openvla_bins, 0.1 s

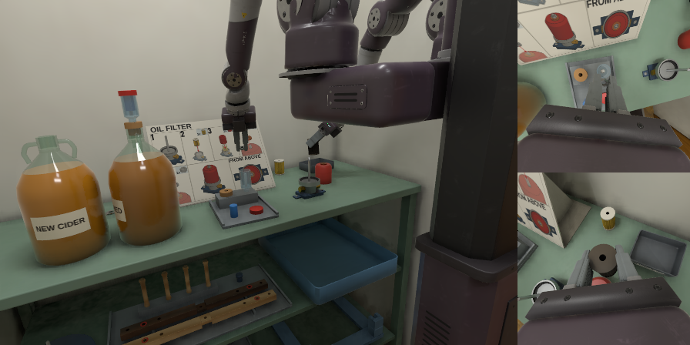R 214 -121 1126, -59 60 54, 47 -28 84, 41. L -52 -83 870, 4 76 65, 100 -6 1, 12. Base. Camera 361, -6 -96 -28

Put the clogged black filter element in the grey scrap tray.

130 128 136 128 135 130 106 128 128 128 128 128 128 23 128 128 128
